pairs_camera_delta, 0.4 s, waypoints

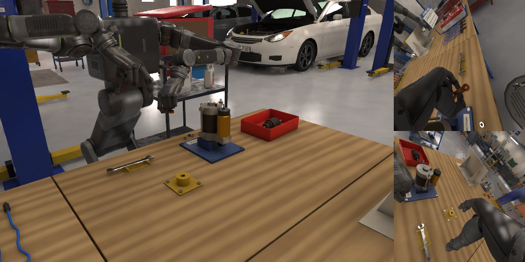R -195 -122 893, 2 92 39, 97 7 -22, 92, tips 15 -7 124, 24 100 125, 6 100 125, -10 40 66, -22 39 59. L -114 -70 1139, 2 92 39, 51 -34 79, 2, tips 18 -34 106, 18 -57 108, 6 -45 64, -10 -42 57, -22 -42 52. Base. Camera 1312, -2 -92 -39

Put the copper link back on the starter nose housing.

R: position x=+0 y=+0 z=+0 thumb thumb_x=+0 thumb_y=+0 thumb_z=+0 index index_x=+0 index_y=+0 index_z=+0 middle middle_x=+0 middle_y=+0 middle_z=+0 ring ring_x=+0 ring_y=+0 ring_z=+0 little little_x=+0 little_y=+0 little_z=+0 | L: position x=+39 y=-77 z=-49 rotation rx=+0.5 ry=+9.4 rz=+4.3 grip=-2 thumb thumb_x=+1 thumb_y=-3 thumb_z=-2 index index_x=+1 index_y=+3 index_z=-2 middle middle_x=+0 middle_y=+0 middle_z=+0 ring ring_x=+0 ring_y=+0 ring_z=+0 little little_x=+0 little_y=+0 little_z=+0 | base forward=+0 left=+0 turn_left=+0.0
